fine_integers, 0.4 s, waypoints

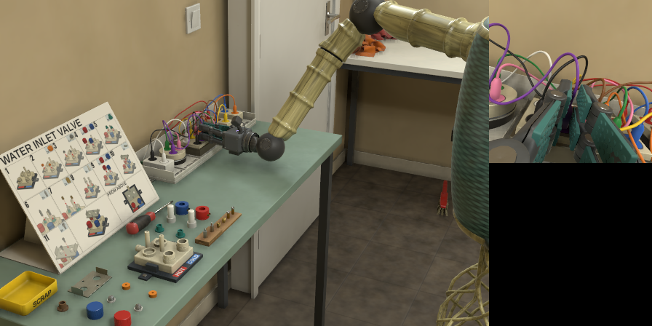R 990 -255 75, 100 -7 3, -7 -100 0, 10. Base. Camera -23 1583 906, 39 -82 -41, -90 -43 0
98960,-25465,7528,21549,-793,22109,982,0,0,0

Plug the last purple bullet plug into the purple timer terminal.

98913,-25397,7535,21661,-735,22056,2314,-3,2,-3
